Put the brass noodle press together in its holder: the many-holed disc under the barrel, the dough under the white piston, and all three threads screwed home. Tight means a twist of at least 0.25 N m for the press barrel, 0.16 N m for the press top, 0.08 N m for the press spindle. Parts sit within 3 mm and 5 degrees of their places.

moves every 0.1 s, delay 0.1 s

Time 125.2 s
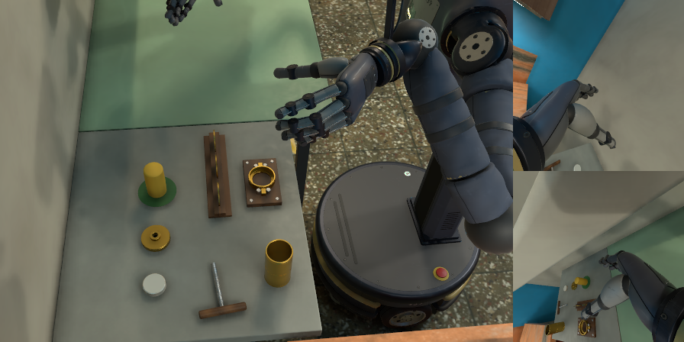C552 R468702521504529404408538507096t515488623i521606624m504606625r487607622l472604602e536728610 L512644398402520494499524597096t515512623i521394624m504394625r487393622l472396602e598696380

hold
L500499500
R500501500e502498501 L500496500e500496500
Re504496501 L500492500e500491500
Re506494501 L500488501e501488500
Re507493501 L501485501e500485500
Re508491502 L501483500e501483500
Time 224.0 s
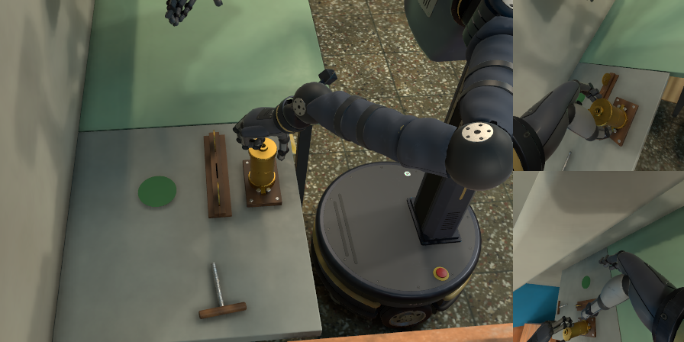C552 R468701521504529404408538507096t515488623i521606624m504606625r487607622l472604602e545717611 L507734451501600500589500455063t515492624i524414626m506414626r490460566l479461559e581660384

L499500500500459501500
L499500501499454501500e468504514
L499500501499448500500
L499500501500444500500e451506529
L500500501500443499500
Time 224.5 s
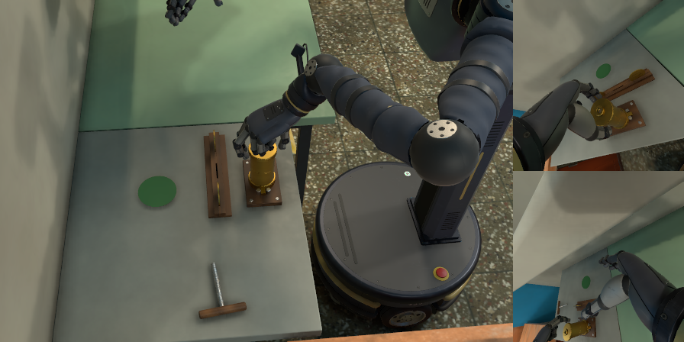C552 R468701521504529404408538507096t515488623i521606624m504606625r487607622l472604602e545717611 L507734451499600501590500544063t515492624i524414626m506414626r490460566l479461559e562664393

L500500500499450499500e461507531
L501500500498472499500
hold
L502500500500499499500
hold
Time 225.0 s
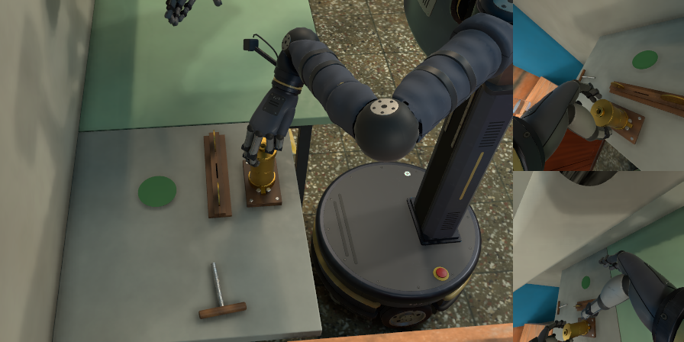C552 R468702521504529404408538507096t515488623i521606624m504606625r487607622l472604602e545717611 L507734451500600500552501586063t515492625i524414626m506414626r490460566l479461559e552666401

Lt500495500i500504500m500505500
hold
L499500500500501500500i500504500m500505500
L500500500500502500500t499496500i500505500m500506500
Lt500501500m500500499
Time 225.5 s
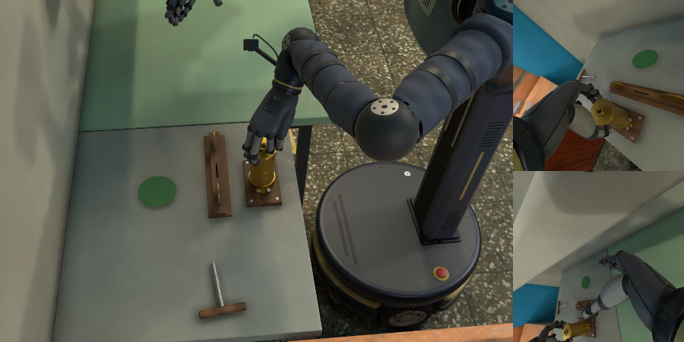C552 R468702521504529404408538507096t515488623i521606624m504606625r487607622l472604602e545717611 L507734451500600500552500585055t515489625i524418626m506419626r490460566l479461559e552666401

L500500500500501500500t500499500i500501500m500502499
L500500501500509500500t500490499i499504499m500505498r500500498l500499499
L500500501500530500500t501480497i499508499m500509498r500500497l501500497
L501500500500548500500t501477497i499510499m500511498l501499497
L501500499500556500500t502479497i499510499m500511498r500500497e547490468
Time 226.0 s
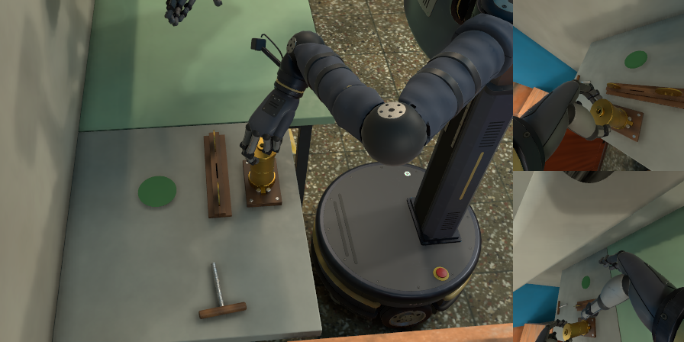C552 R468702521505528404408538507096t515488623i521606624m504606625r487607622l472604602e545717611 L507734451500600500576500565052t515487624i524419625m506420625r490460564l479461558e561665394

L501500500501555500500t501478497i499512499m500513498r500500497l501500498
L500500500501549500500t501478496l500500498
Re500500499 L500500500501544500500r500500497l500500498e529490487
L501500500501539500500
L501500501501533500500r500499497l500499498
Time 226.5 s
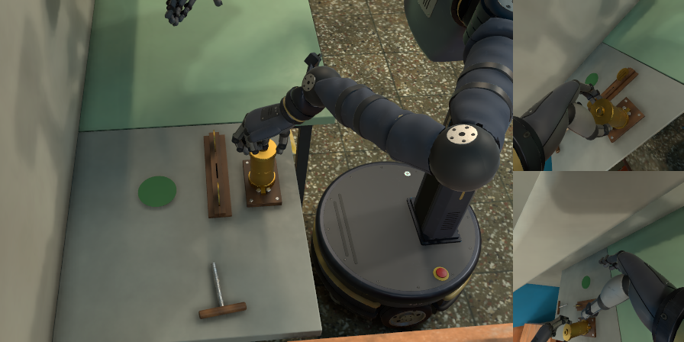C552 R468701521504529404408538507096t515488623i521606624m504606625r487607622l472604602e545717611 L507734450500600500599500483051t516486624i524420626m506420625r490460560l479460555e577661385

L501500500500529500500
L501500500500528500500e498490502
L500500500500528500500r499499498l500499498
L500500500500528500500e496507501
L501500500500528500500
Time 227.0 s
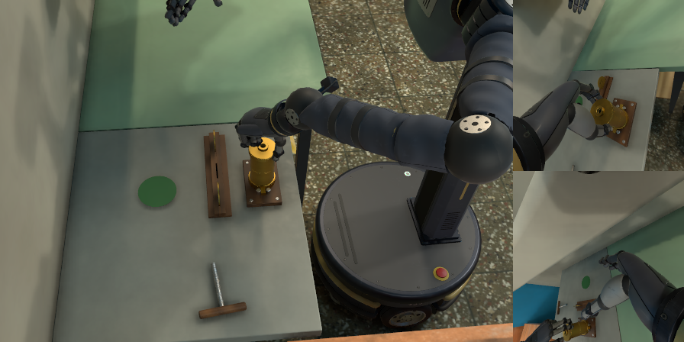C552 R468702521504529404408538507096t515488623i521606624m504606625r487607622l472604602e545717611 L507734451500600500569500428051t516486624i524420626m506421626r490459557l478459552e579658385

L501500500500528500500t501478496r500498499
L501500500500532500500
L501500500500539500500
L501500500500545500500
L500500500500550499500e463505520
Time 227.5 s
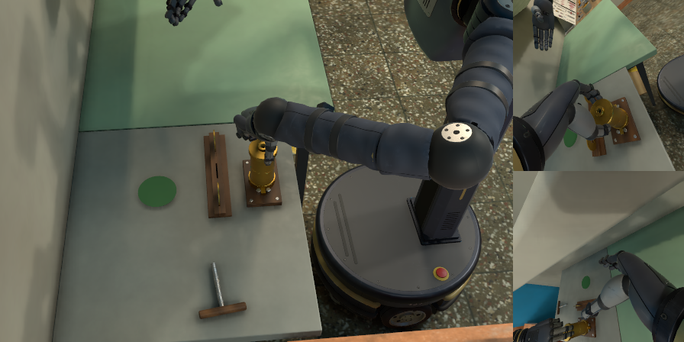C552 R468702521504529404408538507096t515488623i521606624m504606625r487607622l472604602e545717611 L507734451500600500512500401051t515486624i524420626m506421626r490457556l478458551e570664388

L500500500500554499500
L501500501500557500500e458503531
L501500500500557500500
L501500500499557500500e466498533
L501499500499554500500
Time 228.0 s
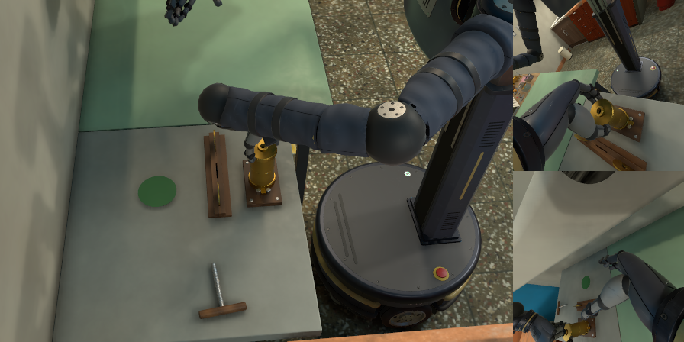C552 R468702521504529404408538507096t515488623i521606624m504606625r487607622l472604602e545717611 L507734451500600501427501431051t515487624i524420626m506421626r490457556l478458551e552666401

L501499500499535500500
L501499499499513500500
L501499499
hold
Lt500481498i499509499m500509498
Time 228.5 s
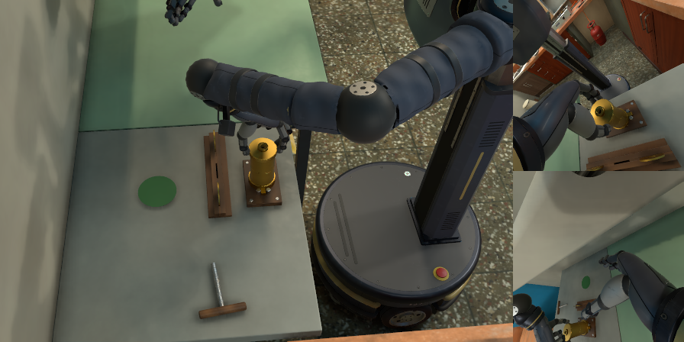C552 R468702521504529404408538507096t515488623i521606624m504606625r487607622l472604602e545717611 L507734451500600500402500478051t516487624i524420626m506421626r490457556l478458551e545665410

L500499500500499500500t500493500i500503500m500503500
Lt500501500i500499500m500499500
L501500499500499500500t500502500i500498500m500498500
L500500499500496500500t500503500i500497500m500497500
L500500500500477500500t501503500i500496500m500496500e510498488
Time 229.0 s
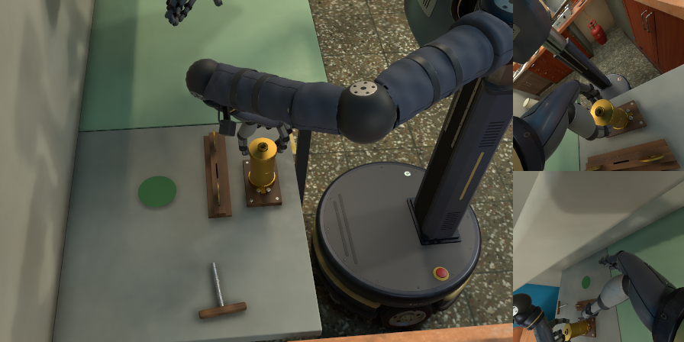C552 R468702521504529404408538507096t515488623i521606624m504606625r487607622l472604602e545717611 L507734451500600500403500477055t515489625i524419626m506419626r490457556l478458551e545665409

L500500500500455500500t500504500i500496500m500495500r500501502l500501501
L501500499500445500500t500502500r500502506l500502505e531499468
L501500499500443500500r500501505l500501504
L500499500500443501500t500499500r500501503l500501503
Re500499500 L500499501501443501500r500502504l501502503e543495470
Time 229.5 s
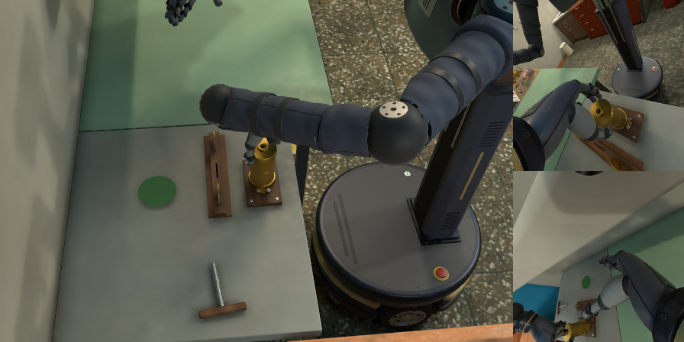C552 R468701521504529404408538507096t515488623i521606624m504606625r487607622l472604602e545717611 L507735450501600499447500415064t515493625i524414626m506414626r490459560l478460555e557665397

L500499500501447501500l501501503
L500499500501451501500r500501503
L500499501501457501500r500500502l500500502e526487488
L500499501500465500500
L500499500500470500500r500499501l500500501
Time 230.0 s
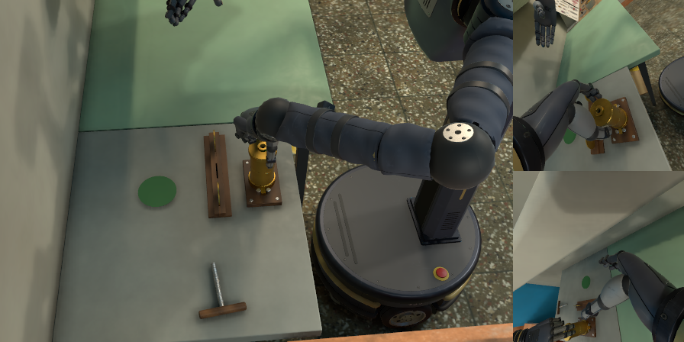C552 R468701521504529404408538507096t515488623i521606624m504606625r487607622l472604602e545717611 L507734450500600500546500411063t515492625i524414626m506414626r490461565l479462559e577659385

L501500501500471500500r500499501
L501500501500471500500e509499496
L501500500500472501500
L500500500500472501500
L499499500500471500500
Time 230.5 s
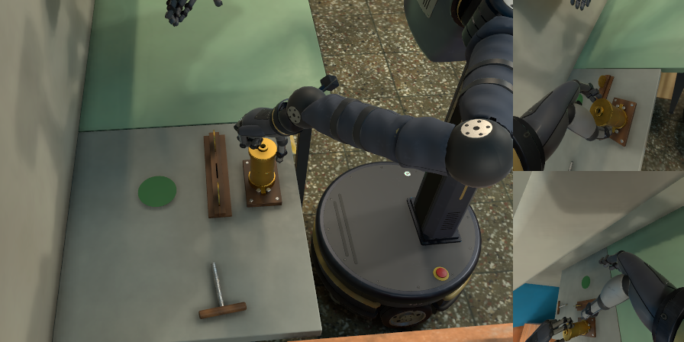C552 R468701521504529404408538507096t515488623i521606624m504606625r487607622l472604602e544717611 L507734451500600500585500448063t515492625i524414626m506414626r490460566l478461559e580659384

L499500500500468500500
L499500501500461500500
L499500501500455500500e472503511
L499500500500450500500
L499500500499446500500
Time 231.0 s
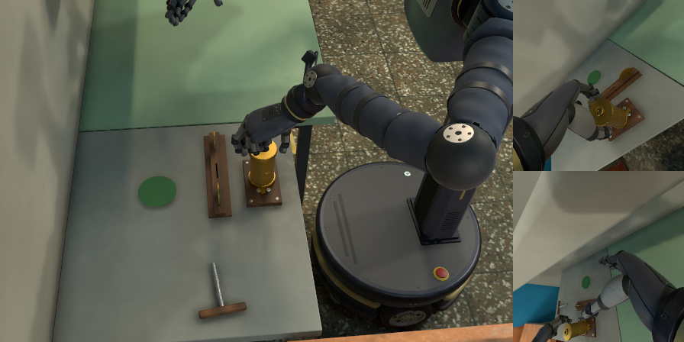C552 R468701521504529404408538507096t515488623i521606624m504606625r487607622l472604602e545717611 L507734451500600501600500508063t515492625i524414626m506414626r490460566l478461559e573662387

Re499500500 L500501501499443500500e451507533
L500500501499445500500
L500499501499465499500
L501500500499487498500
hold
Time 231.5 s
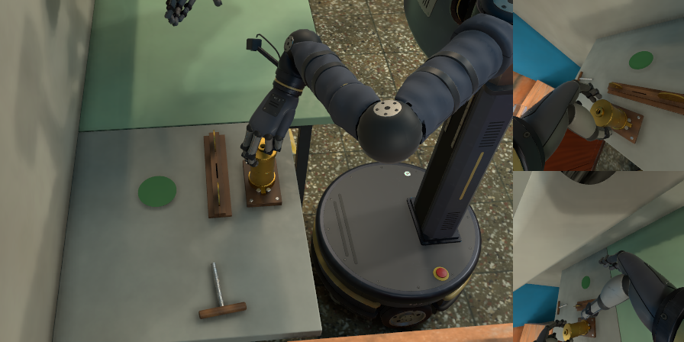C552 R468702522504529404408538507096t515488623i521606624m504606625r487607622l472604602e545717611 L506734451499600500553500585063t515492625i524414626m506414626r490460566l478461559e553666401

hold
hold
L500500501
Lt500496500i500504500m501505500
L500500500500501500500
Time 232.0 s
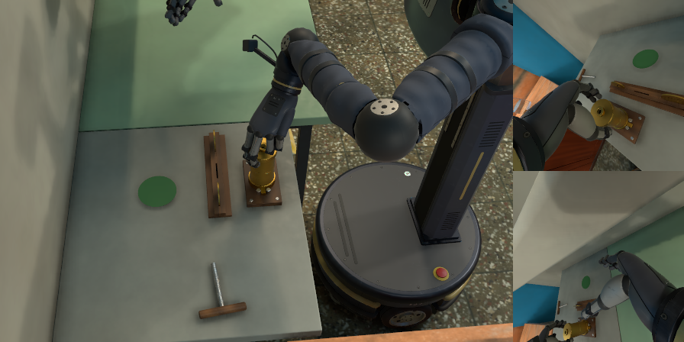C552 R468702521504529404408538507096t515488623i521606624m504606625r487607622l472604602e545717611 L507734451500600500551500586063t515492625i524414626m506414626r490460566l478461559e552666402

Lt499496500i500504500m500505500
L500500500500501500500t499496500i500505500m500506500
L500500500500502500500t500501500
Lt500497500i500502500m500503499
L501500500500512500500t501484498i499506499m500507497r500500498l501499498
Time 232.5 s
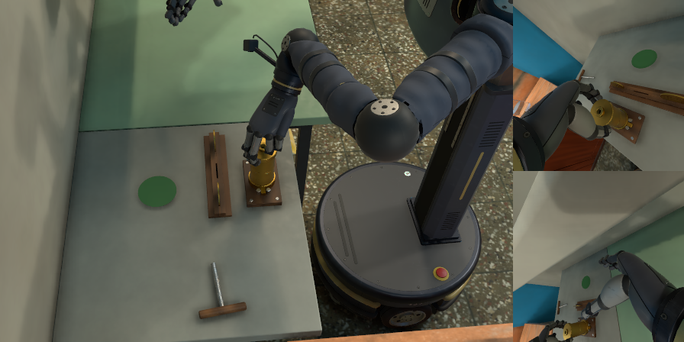C552 R468702521504529404408538507096t515488623i521606624m504606625r487607622l472604602e545717611 L507734450500600500553500585055t515490625i524420626m506420626r490460566l478461559e552666401

L501500501500535500500t501472495i499511498m500512496r500500497e524492478
L501500500501551500500t501469494i499514498m500515496l501500497
L501500500501556500500t502469493i499516497m500517496r500500497l500500497e548491467
L501499500500554501500r500500497
L501499500500548501500m499517496r500500497l500499498e538492481
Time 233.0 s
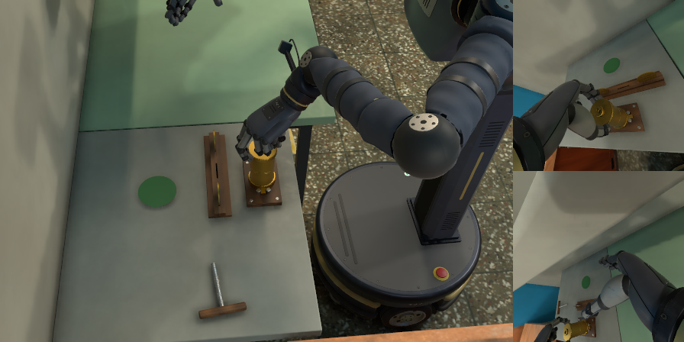C552 R468702521504529404408538507096t515488623i521606624m504606625r487607622l472604602e545717611 L507735451501600500595499533051t515487624i524420625m507420625r490460563l479461556e567663390

L501500500501544500500r500500497l501499498
L501500500501538500500e517490494
L501499500501531500500r500499497l500499498
L500499500501528499500
L500500500501528499500
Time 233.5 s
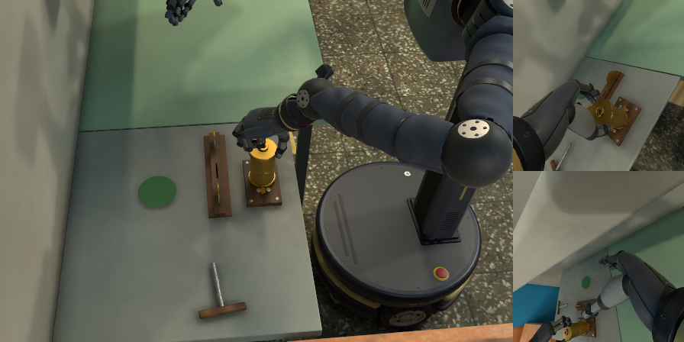C552 R468702521504529404408538507096t515488623i521606624m504606625r487607622l472604602e545717611 L507735451500600500587500452051t515486624i524420625m506420625r491459558l479459553e580657384

L500500500500527500500r499499499l500499499
L500499500500527501500e498511500
L501499500500528500500
L501499500500528500500r500499499l500500499
L500500500500533500500
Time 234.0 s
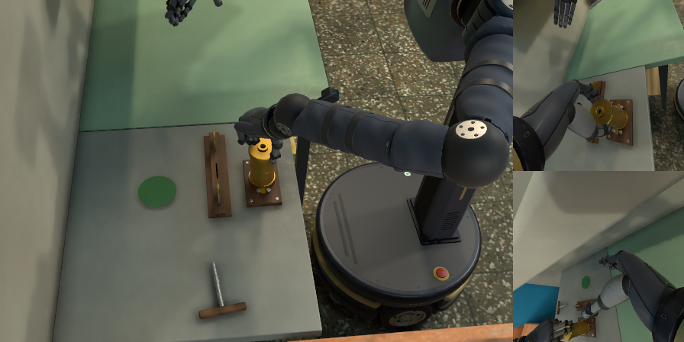C552 R468702521504529404408538507096t515488623i521606624m504606625r487607622l472604602e545717611 L507735451500600500552500414051t516486624i524420625m506421625r490458557l478458551e577661385

L500500500500541500500
L501499500500547500500
L500499500500552500500
L500500500500555500500e459505527
L501499500500556500500
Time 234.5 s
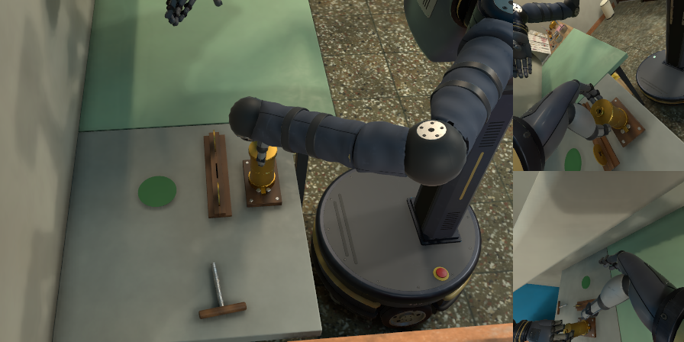C552 R468702521504529404408538507096t515488623i521606624m504606625r487607622l472604602e545717611 L507735451500600500469500405051t516487624i524420625m506421625r490457556l478458551e560666395

L501499500499557500500e460499534
L500499500499557500500
L500499500499552500500t498469493m501515496e472496530
L501499499499531500500
Lt493469493i498516498
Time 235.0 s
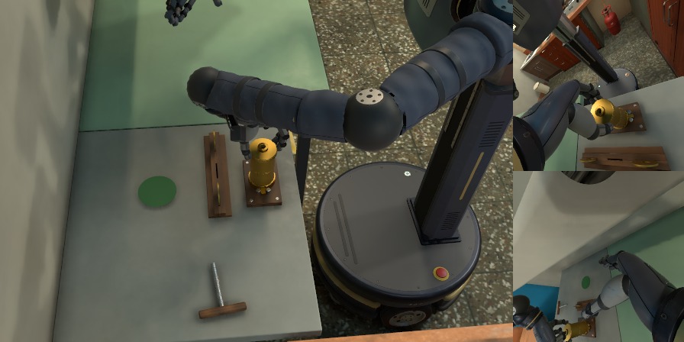C552 R468702521504529404408538507096t515488623i521606624m504606625r487607622l472604602e545717611 L507735451500600501405500469050t521486625i524420625m505423625r490457556l478458551e546666408

L501499498499502500500
Lt490469493i499517498
L501500499500500500500
Lt489469492
hold
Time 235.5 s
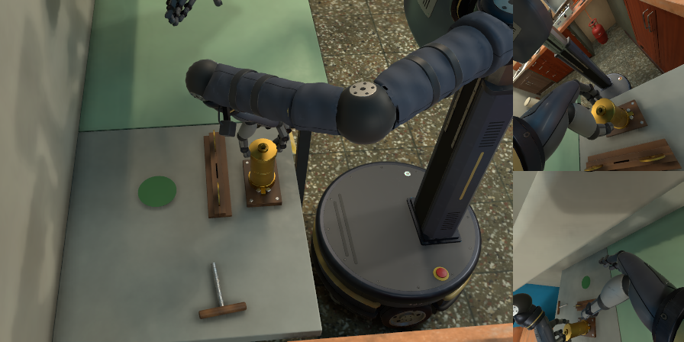C552 R468702521504529404408538507096t515488623i521606624m504606625r487607622l472604602e545717611 L507735451500600501403501476050t521487625i523420626m505423625r490457556l478458551e545666409

Lt488469492
L500500500500500500500
hold
hold
Lt489469492
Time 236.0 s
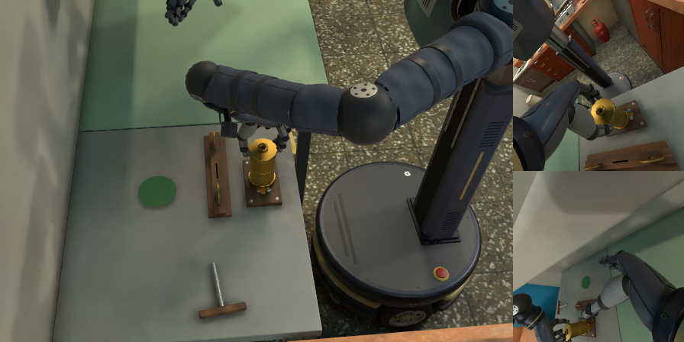C552 R468702521504529404408538507096t515488623i521606624m504606625r487607622l472604602e545717611 L507735451500600501404501473051t518487624i524420626m505423625r490457556l478458551e545666409

Lt495472494i500515498m501512497
L501499499500504500500t495487498i500507499m501505499
L501499498499506500500t500501500i500499500m500499500
L501499498499505500500t499502500i499498500m500498500
L501499499500504500500t499503500i500497500m500498500
L500500499500503500500t499503500i500496500m500497500
L500500500t499508500i500492500m501491500r500502502l500501501
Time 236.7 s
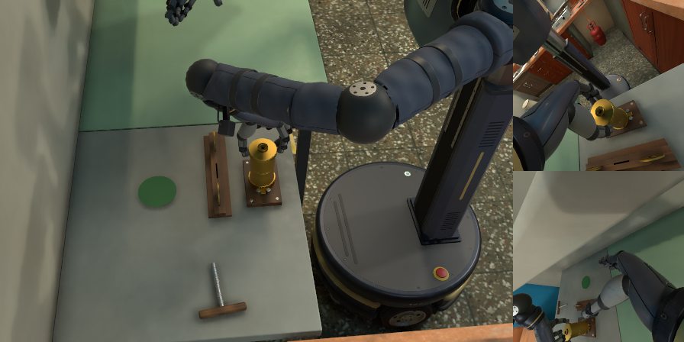C552 R468702521504529404408538507096t515488623i521606624m504606625r487607622l472604602e545717611 L507734451501600500402501479057t518490624i524417626m504420626r490457556l478458551e544666410

L500495500t498506500i500495500m502490500r500502506l501502505
L500487500500499500500t498503500m502494500r500500505l500501504
L500483500t498499500m501499500r500500503l501502504
L501483500500498500500r500500502l500501504
L500488500r500500502l501501504
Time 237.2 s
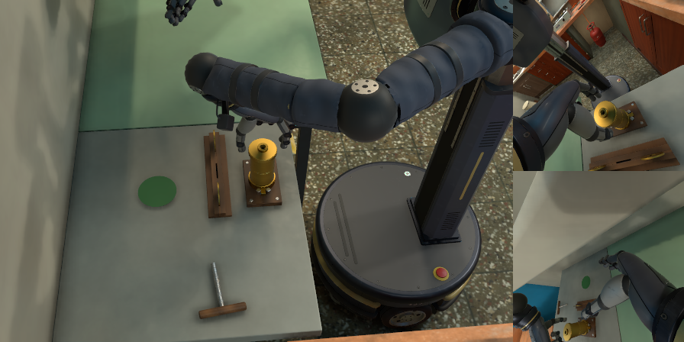C552 R468702521504529404408538507096t515488623i521606624m504606625r487607622l472604602e545717611 L507729451501600500402501479069t516496625i524412626m506411626r490459561l478461556e545663409

Lr500500502
Lr500500502
Lr500500502l500500501
Lt500499500i500501500m500502500r500501502
L501498499499499501500t500491500i500509500m500510500
